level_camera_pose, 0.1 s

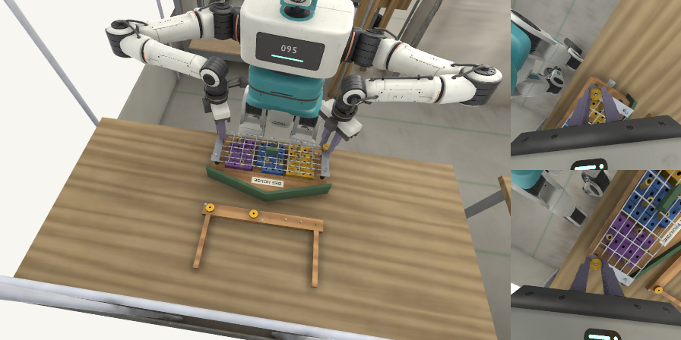R -91 769 597, 0 100 0, 28 0 -96, 26. L 276 770 545, 0 100 0, 56 0 -83, 25. Base. Camera 878, 3 87 50, 100 -4 0
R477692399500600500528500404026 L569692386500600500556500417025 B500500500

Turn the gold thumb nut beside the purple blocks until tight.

R477693400500600500490500400041 L569693386500600500521500402035
